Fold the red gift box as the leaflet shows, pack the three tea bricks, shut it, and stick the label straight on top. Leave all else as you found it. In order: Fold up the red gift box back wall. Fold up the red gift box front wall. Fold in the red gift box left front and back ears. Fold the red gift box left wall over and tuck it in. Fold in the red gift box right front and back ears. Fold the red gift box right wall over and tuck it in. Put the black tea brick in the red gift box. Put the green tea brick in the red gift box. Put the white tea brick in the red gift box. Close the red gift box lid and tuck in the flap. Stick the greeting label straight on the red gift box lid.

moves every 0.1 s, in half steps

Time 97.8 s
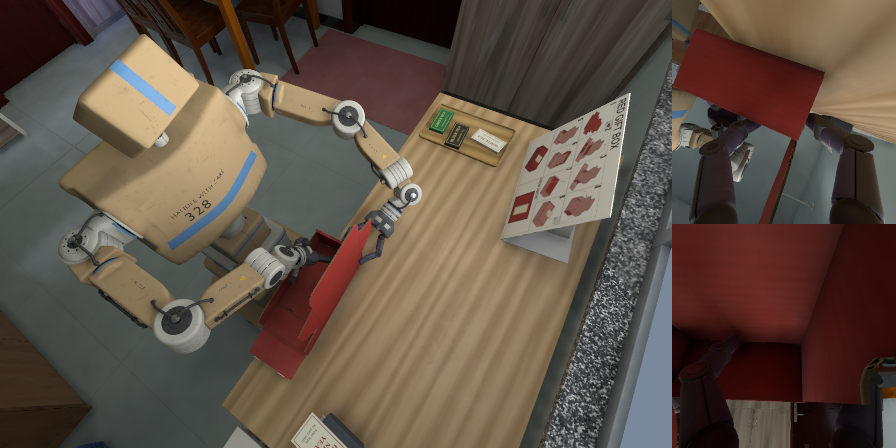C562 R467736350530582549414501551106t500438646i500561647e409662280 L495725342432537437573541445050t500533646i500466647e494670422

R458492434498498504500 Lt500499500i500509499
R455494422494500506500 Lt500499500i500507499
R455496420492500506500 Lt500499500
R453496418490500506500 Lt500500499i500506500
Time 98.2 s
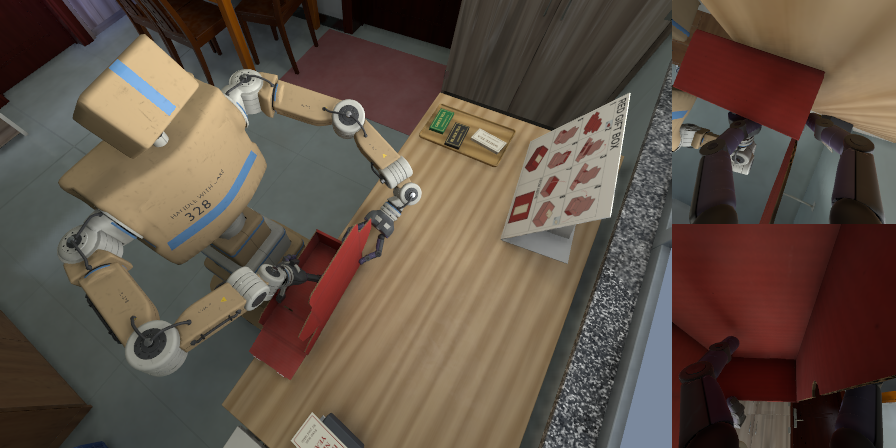C562 R458735334527585545414500551106t500439646i500561647e400659270 L495725343432537437573540445050t500533646i500467647e494670423

R453496418490500506500
R457494426492498506500
R460496436494498506500t500504500i500494500e462482472 L498504504t500498500i500508499
R462496448498500502500t500506501i500496501e458488472 L508492502500500494500t500497500i500509498
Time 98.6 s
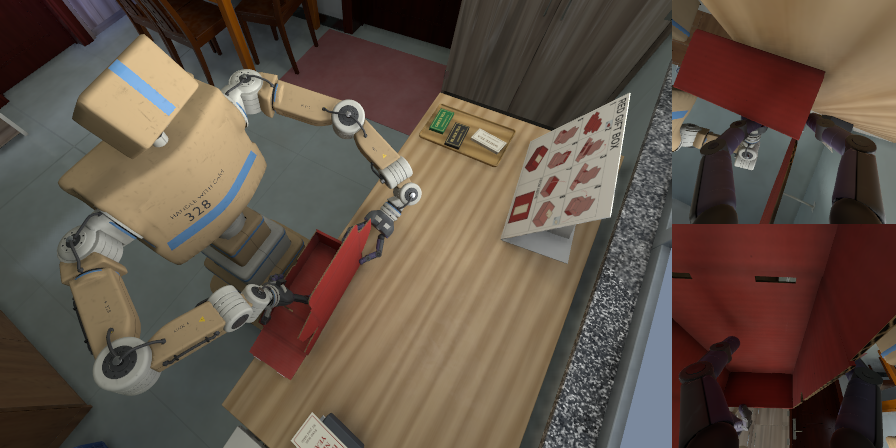C562 R450734319524588541414500551102t500441646i500559647e391655262 L495725342432537437573540444050t500533645i500467647e494670422

R458498452502500500500t500512501i500481501e446498468 L520478504500502492500
R444498444506500498500t500507500i500496500e426502461 L534470518t500499500i500508499
R432496430508500496500t500506499i500493499e404500457 L542470534500500496500t500497500i500507499
R435494422508500496500t500504499i500491499 L540468548504494496500t500487497i500518495
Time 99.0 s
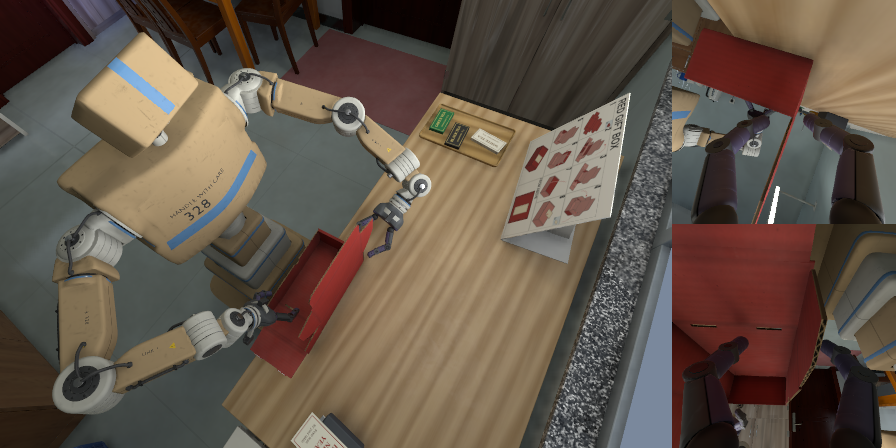C562 R438734306527585545414500551082t500450646i500549647e375654254 L503720347433540437574538445037t500530645i500477645e494667421

R452500436t500505499 L528478546508492496500t500494501i500503501
R480496466t500507500i500495500 L514484526t500497500i500504500
Rt500508500i500496500 Lt500488497i500516495
Rt500504500i500488499 L496498502t500499500i500498501
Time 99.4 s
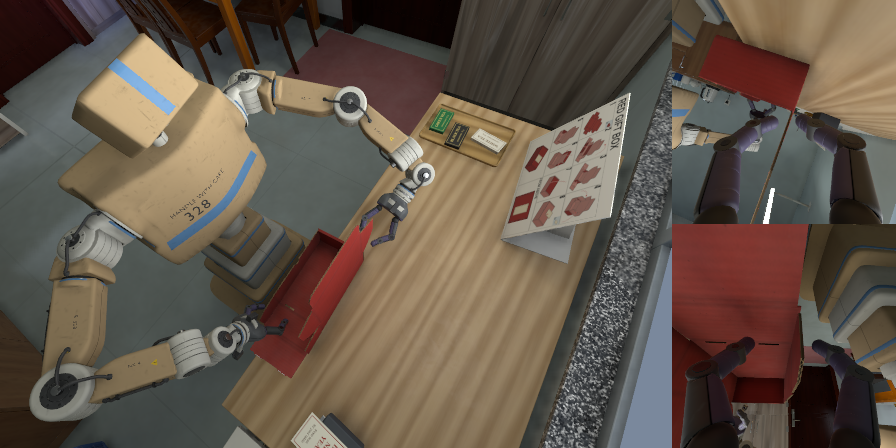C562 R434734300527585546414499551066t500458646i500541647e366654251 L506718351436543436577538448012t500518644i500490643e496663427

Rt500501500i500499500 Lt500493499i500507498
R498498502t500507500i500491499 L496496502t500505503i500488504
Rt500502500i500504500 Li500491503
hold
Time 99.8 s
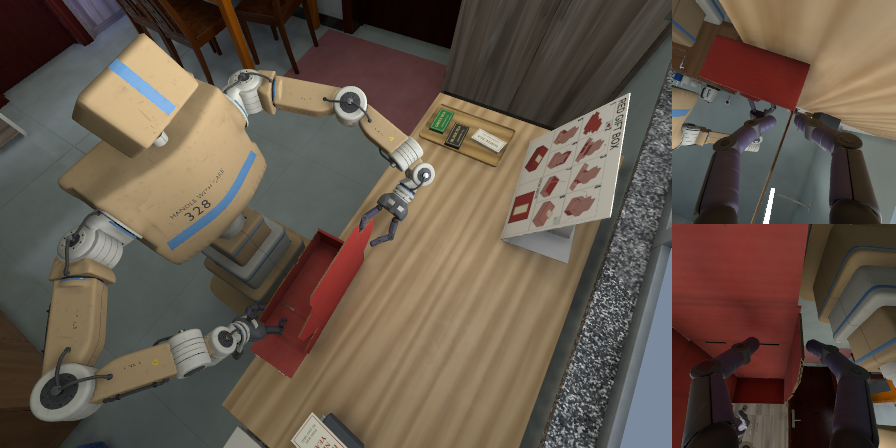C562 R434734300527585546414499551056t500462646i500535646e366654251 L506718351436543437576538448023t500521646i500482646e496663427

R498498500 L498496504
R496498494i500502500 L502492508502498502500
R492496484 L504486512508494500500
R486496474 L490484514522482494500
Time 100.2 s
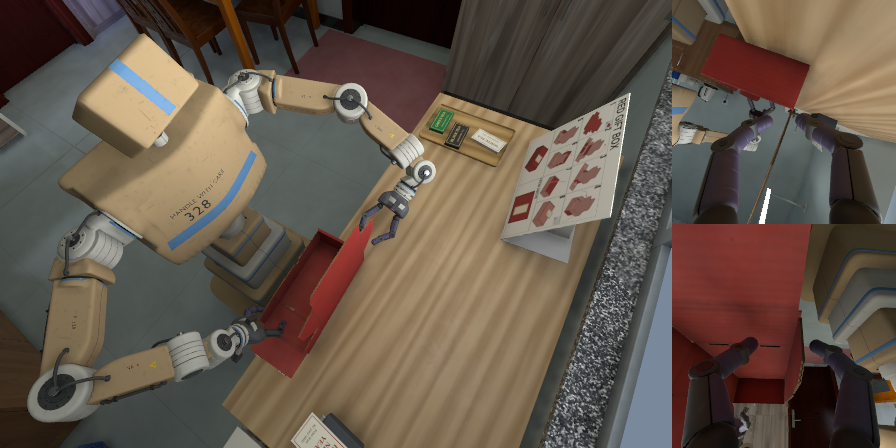C562 R434734298526585546414499551061t500461646i500538646e365654251 L507717352438545436578540452026t500522646i500479647e496661428

R484498472 L474482514534472486500
R488498482 L462480518542466480500
L460478518544464480500
L460480516544466480500
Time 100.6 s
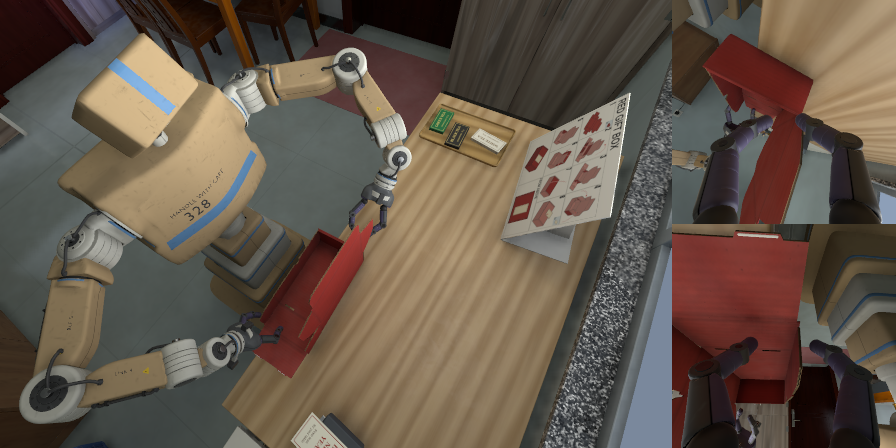C562 R432734294527585546414499551061t500461646i500538646e362654250 L501714355460569440591539485026t500522646i500479647e497648444

L460482512544466480500
L460482508544466480500
R498498500498500498500 L458484504544464480500
L456486492540462482500
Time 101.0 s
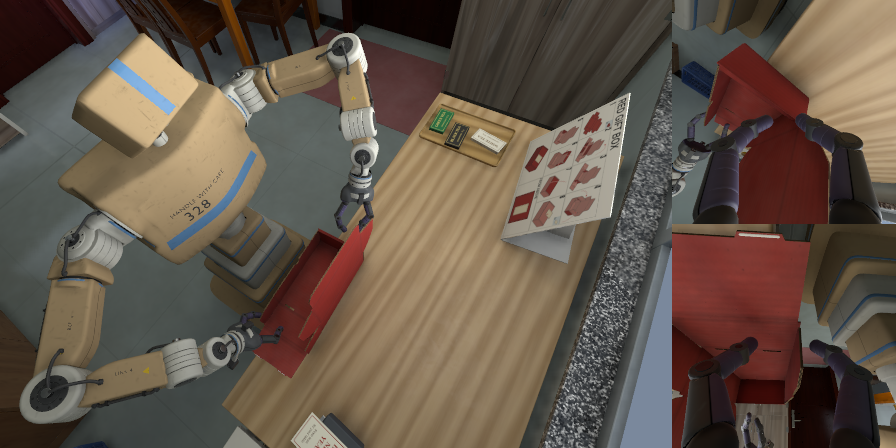C562 R432734294527585545414500551061t500461646i500538646e363654250 L493711357484589457595526519026t500522646i500479647e496637442

R498498502 L452492474536460482500
L446498442530460484500
L445506414524460486500
L443512400522456486500
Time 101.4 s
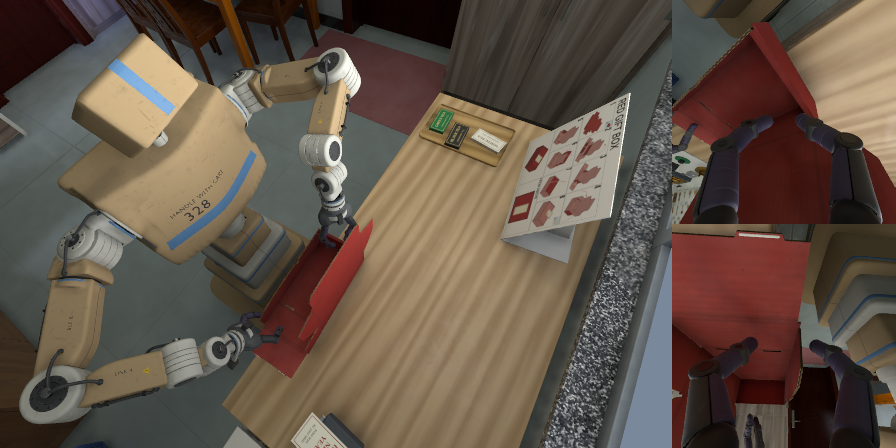C562 R432734294527585545414500551061t500461646i500538646e362654250 L484712344504597474587510549026t500522646i500479647e490630418

L443522406520458486500
L454552430512472490500
L470578458504486494500
L488582480500494498500
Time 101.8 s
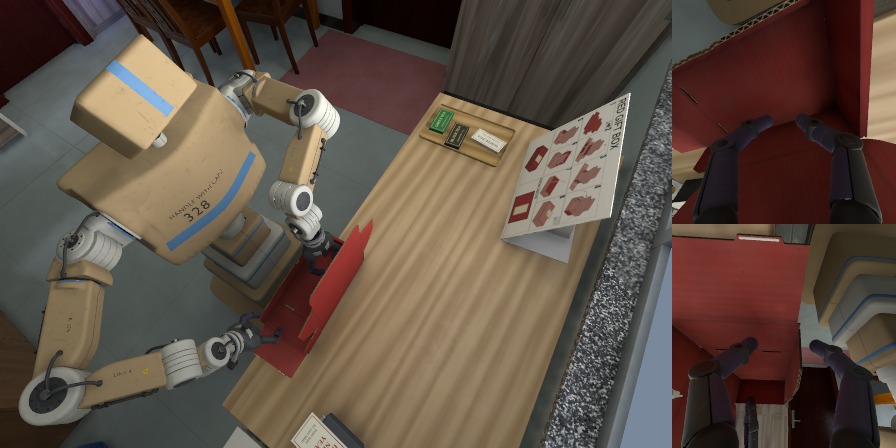C562 R432734294527585545414500551061t500461646i500538646e363654250 L476724331513598484577500564026t500522646i500479647e477635393

L496568492
L498554498
L496540502
L498534504
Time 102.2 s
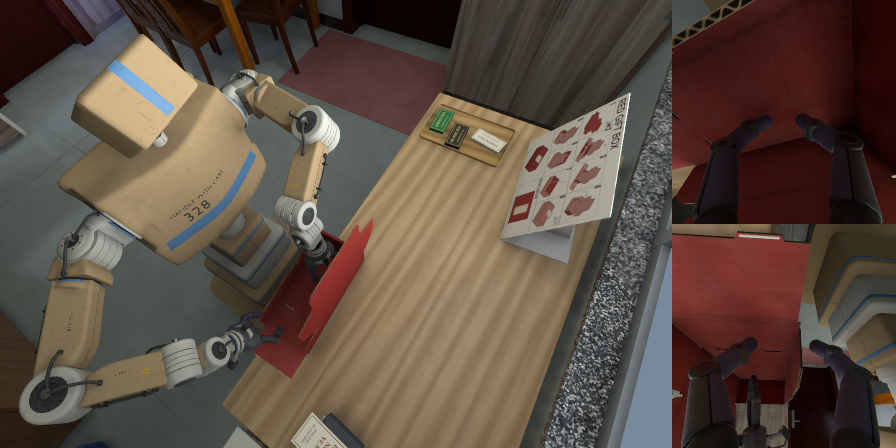C562 R432734294527585545414501551061t500461646i500538646e362654250 L475735330513598484577500564026t500522646i500479647e477644389

L500528504
L500516502
hold
hold
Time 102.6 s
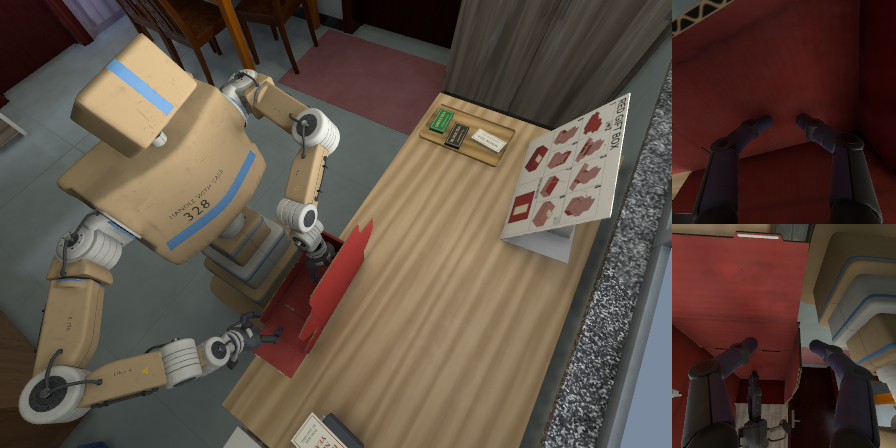C562 R432734294527585545414501551061t500461646i500538646e363654250 L476737330514598484577500564026t500522646i500479646e476646389

R518496498
R538492494500502500500
R560486492 Lt500499500
R568484494500502500500
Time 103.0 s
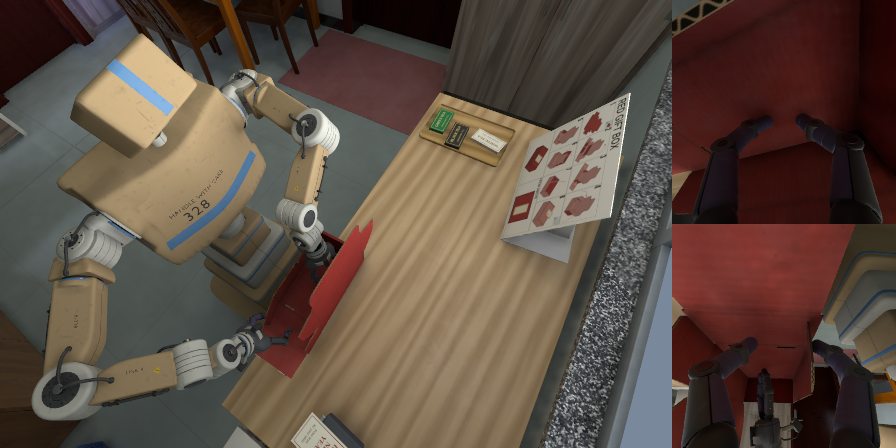C562 R441732293527585545414500551062t500461646i500540646e368654251 L476737330514598484577500564026t500522646i500479646e476646389

R570486512
R564488534t500493500i500505500 Li500499501
R556492548i500507500
R542494546i500507500
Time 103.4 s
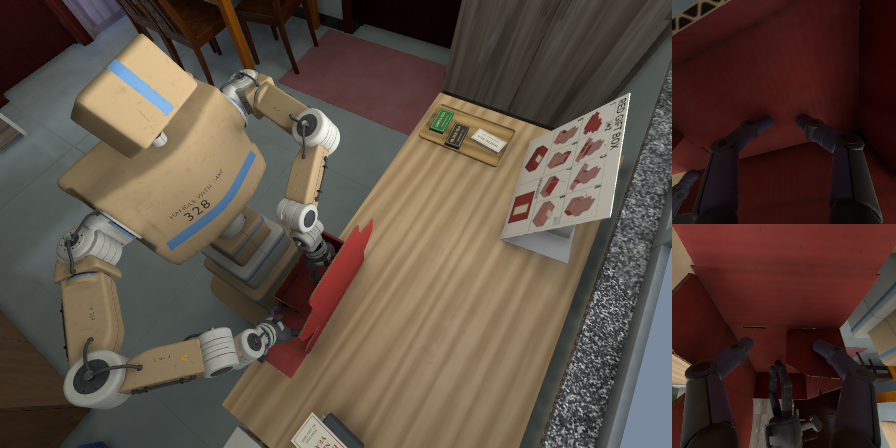C562 R453731299527585546414500551073t500455646i500544646e381653256 L476737330514598484577500564026t500522646i500479646e476646389

R502498504500498500500i500506500
R466498456500494500500
R453498424500492498500e458486478 Lt500499501
R459500416500490498500i500499500
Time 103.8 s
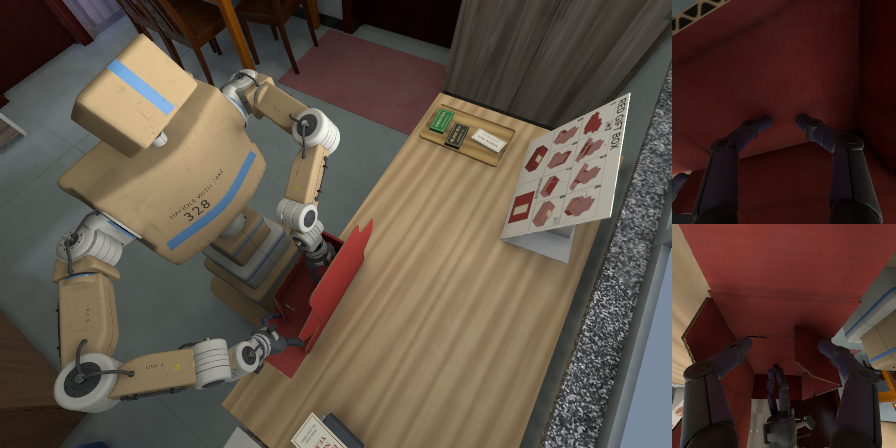C562 R448731290526585547412500548078t500454646i500548646e378653255 L476737330514598484577500564026t500522646i500479646e476646389

R469502412500490500500i500498500
R479504414500488502500i500497500
R509506426498486502500 Li500499501
R538506444498482500500
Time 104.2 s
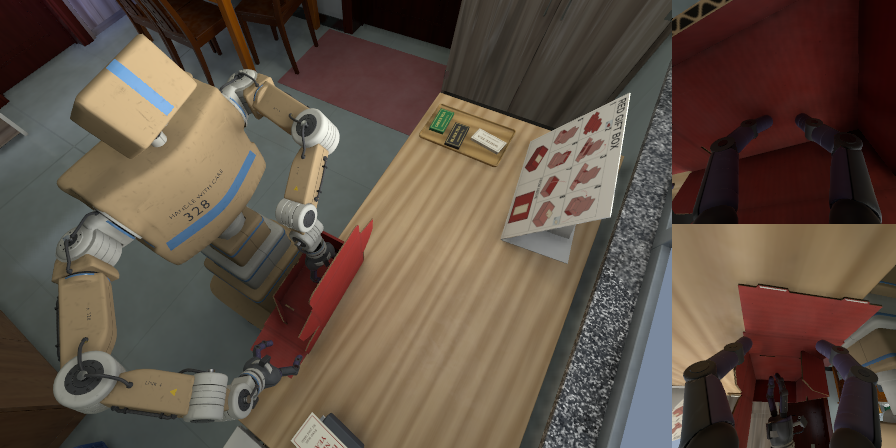C562 R446733273521585549408500539075t500454646i500546646e379651255 L476737330514598484577499564026t500521646i500479647e476646389

R552504476498484500500
R550502508498490500500
R540502534
R526500548
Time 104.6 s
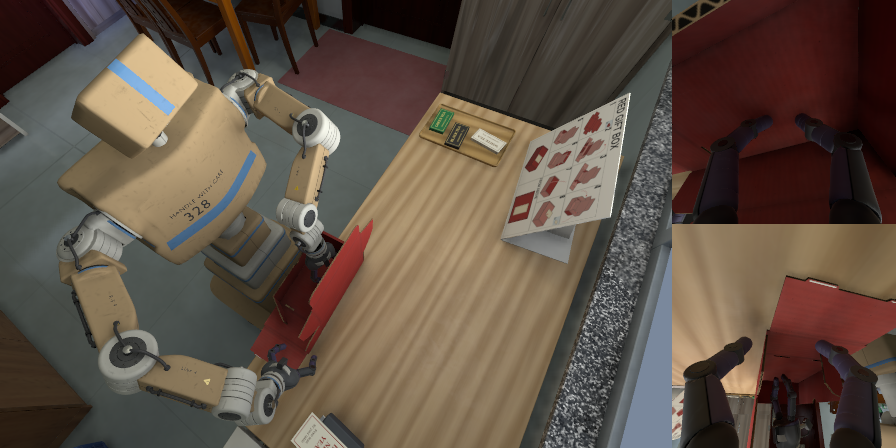C562 R456734275518585550406500533075t500454646i500546646e393652264 L476737330514598484577500564026t500521646i500479647e476646389

R496496554
R468492554500504500500t500493500i500506500
R454486554500510500500i500507500 Lt500500499
R458484558500514500500t500494500
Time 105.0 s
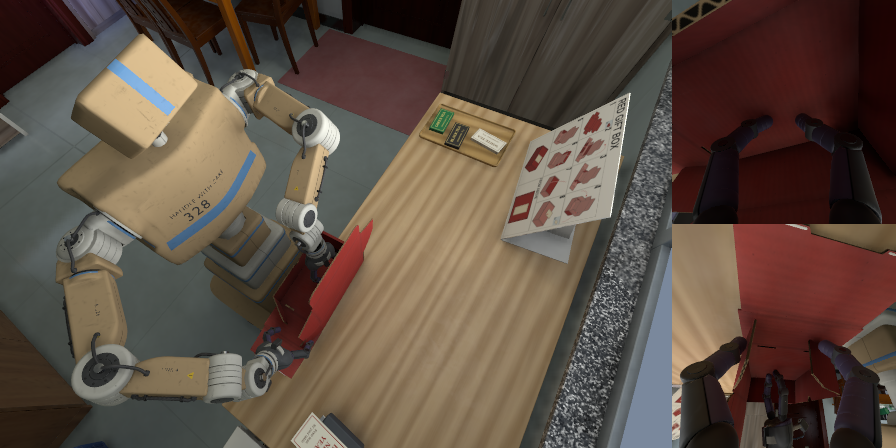C562 R450732285520585549407500538087t500447646i500551647e385652258 L476737330514598484577500564026t500522646i500480646e476646389

R484486568500518500500t500498500
R509490574500522500500 L500506504
R528494570502518500500 Lt500499500
R532496562502512498500 Li500497501
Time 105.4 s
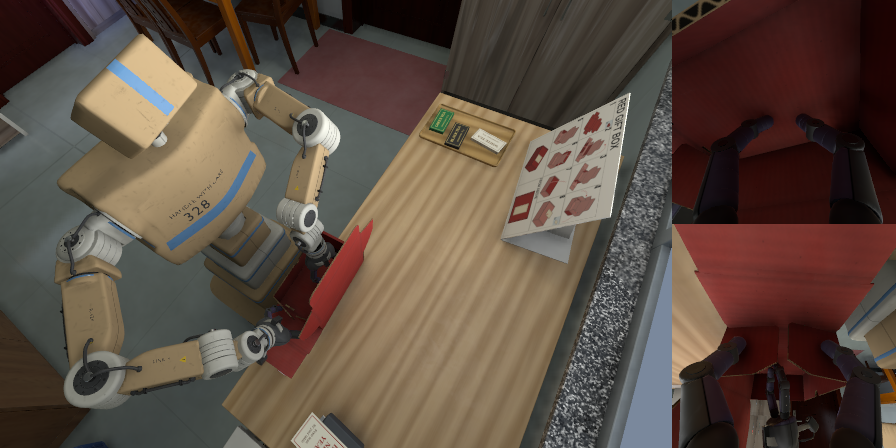C562 R452731298526585545413500550089t500447646i500552646e381654256 L476737330513598484577500564026t500522646i500480646e477646389

R534496560500506498500
R532496556e540500522 Lt500499501i500497502
R528498548e536498522
R522498540 Li500497502
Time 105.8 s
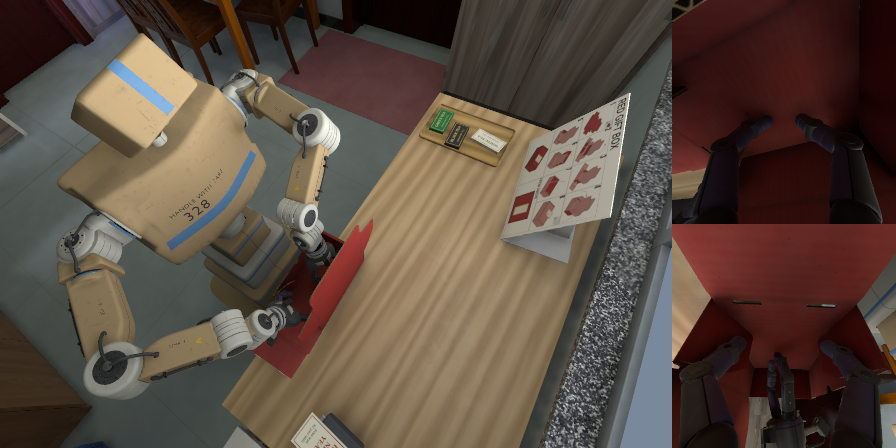C562 R458731308528585545414501552088t500447646i500551647e388655260 L476737330514598484577500564026t500521646i500479647e477646389

R512498524
Ri500502500
R500498502
Ri500502500
R498498500t500496500i500506500
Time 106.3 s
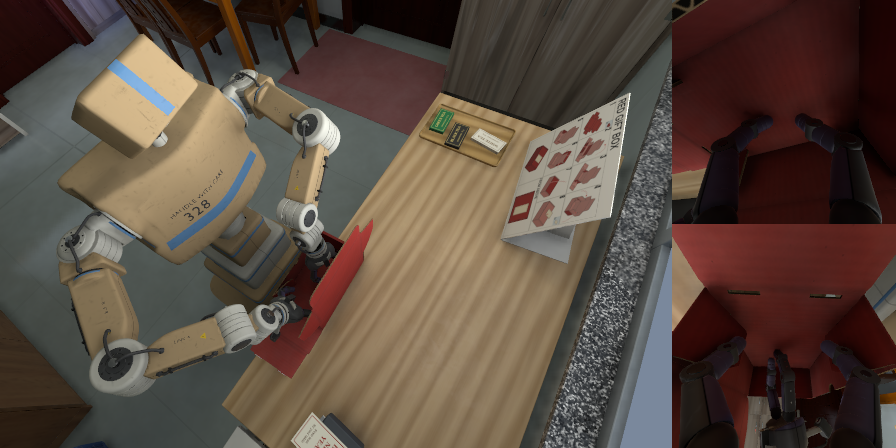C562 R459731310528585545414501552089t500447646i500552647e390655261 L476737330514598484577500564026t500521646i500479647e477646389

R490498488t500495500i500507500
R480498472t500495500i500507500 Li500497501
R470498454t500496499i500505499
R460498444500502498500t500507500i500497499 Lt500501500
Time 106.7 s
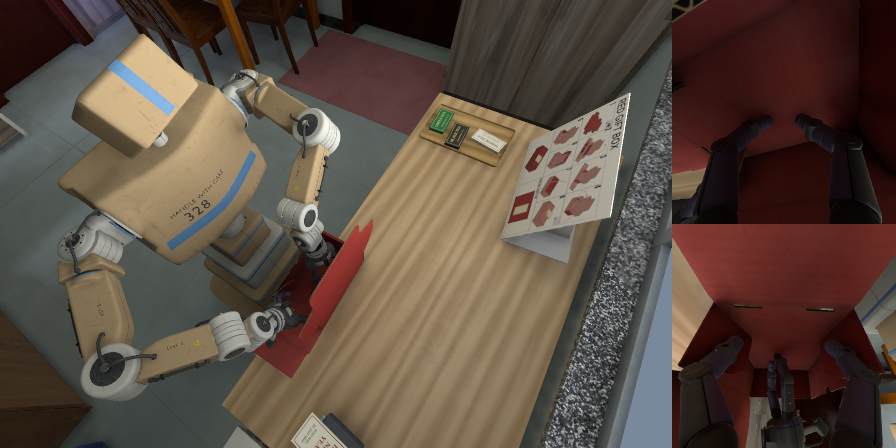C562 R456731305528585545414501552098t500443646i500557647e386655258 L476737330514598484577500564026t500521646i500479647e477646389

R450496440498504492500t500514500i500490499
R440496444496508482500i500488500
R424496445492512468500t500507500i500487500
R412494449490518456500i500494500 Li500496502
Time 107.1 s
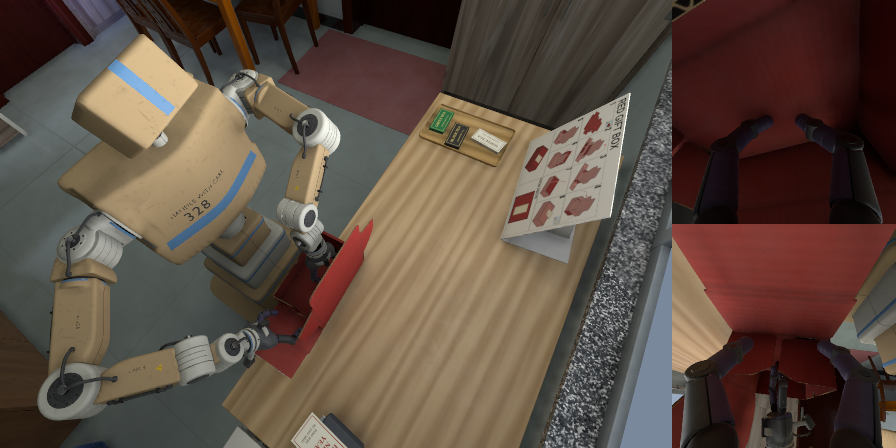C562 R444731292541582540418513556074t500456646i500546646e364657250 L476737330514598484577500564026t500521646i500479646e477646389

R404492451488520450500t500502500i500495500
R406494453488520450500t500497500i500492500
R414502455490520452500t500511499i500473496 Lt500500501
R424516459490520456500t500506500i500492500
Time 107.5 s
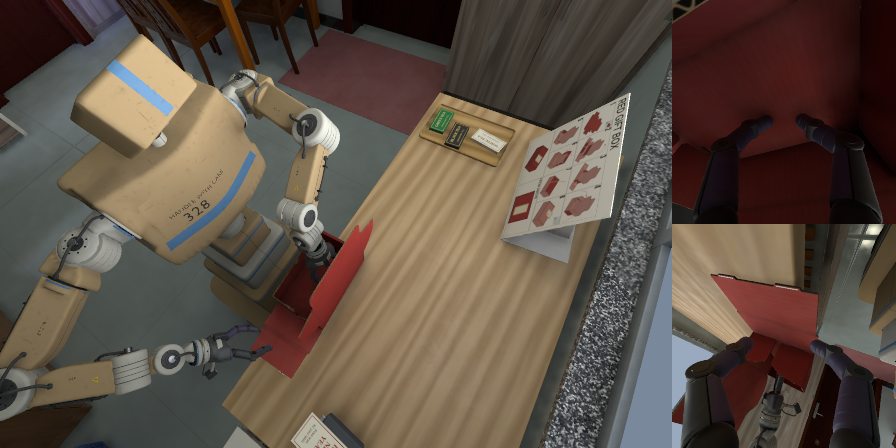C562 R426730282571565526437543564061t500457646i500534646e326661253 L476737330514598484577500564026t500522646i500480646e477646389

R450544470494512472500t500502500i500506501 Li500495502
R480566482496506488500
R514556484
R532530482e546520486
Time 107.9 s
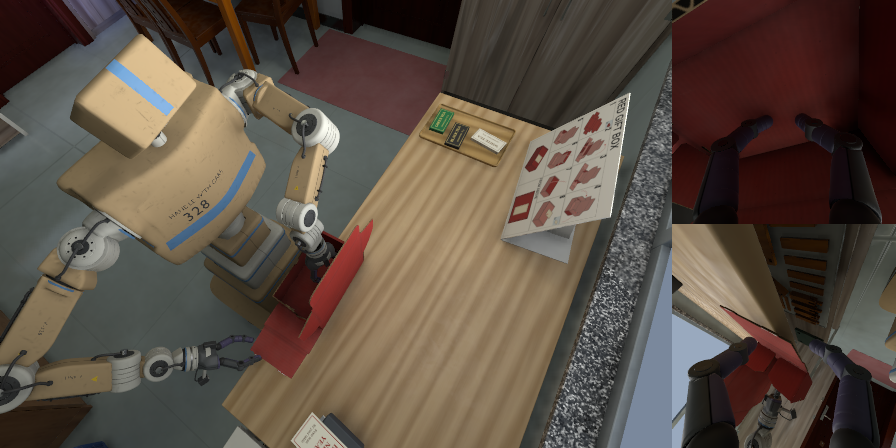C562 R421740276580556520447553566063t500460646i500539647e322664255 L476737330514598484577500564026t500521646i500479647e477646389

R538508480
R534498482500500500500
R520498490 Lt500501500
hold
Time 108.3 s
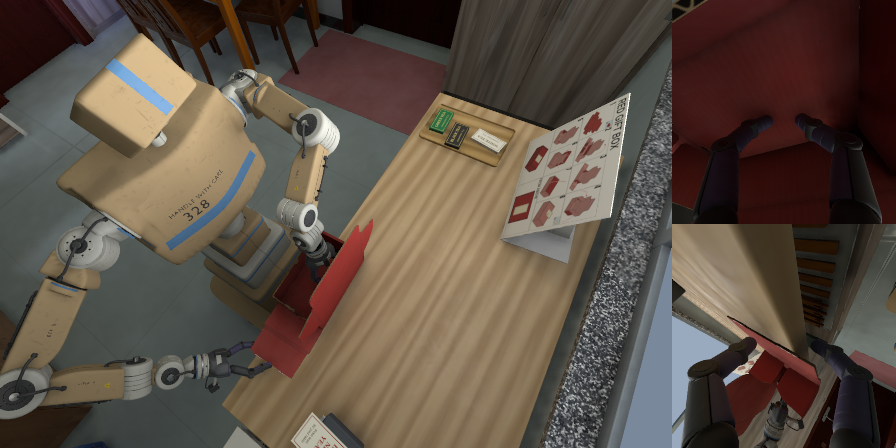C562 R428742272580556520447553566064t500459646i500540647e328666253 L476737330514598484577500564026t500521646i500479647e477646389

hold
hold
R500486500506500502500 Li500495502
R500476498514500504500
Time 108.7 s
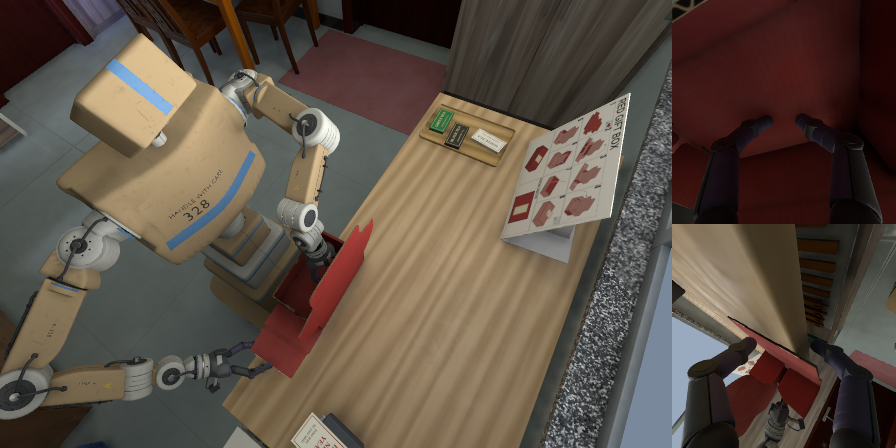C562 R428741272580556521447551567064t500459646i500540647e328665253 L476737330514598484577500564026t500522646i500480647e477646389

R500472496528502506500 Li500494502
R502474494544504510500
R502476494554506514500
R504478498556504516500t500501500i500499500 Lt500501501
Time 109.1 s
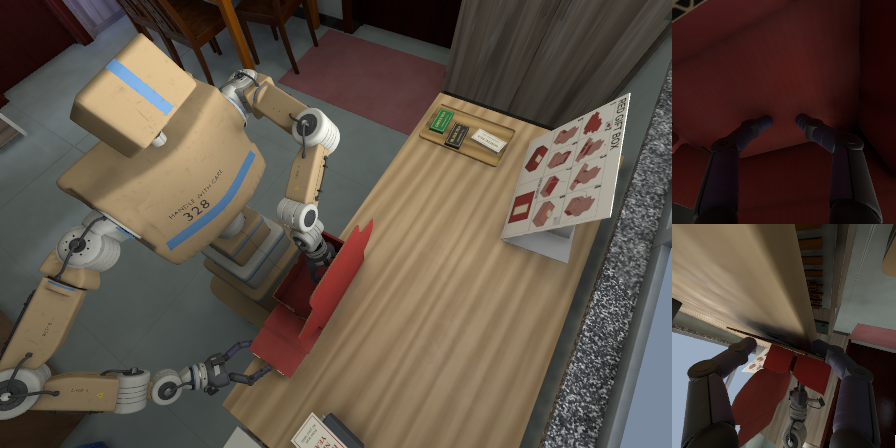C562 R428736271577554534446527580065t500459646i500541647e328664252 L476737330514598484577500564026t500522646i500480646e477646389

R514474516548500518500t500506500i500491499
R524470534542496522500t500512498i500482497
R526468542536502528500t500521495i500469492
R524466540534508534500t500528492i500461486
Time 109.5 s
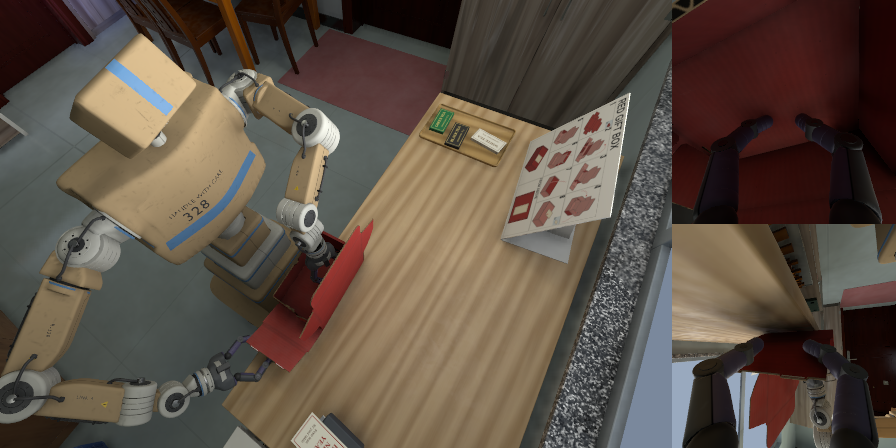C562 R431731276569552550445493583037t500472644i500525644e334664251 L476737330514598484577500564026t500521646i500479647e477646389

R520466538532514540500t500494502i500510503
R518464534530520544500t500489504i500521507e534480492 Li500494502
R514464536522526546500i500531509e534474492
R512464540514530548500t500496501i500520503
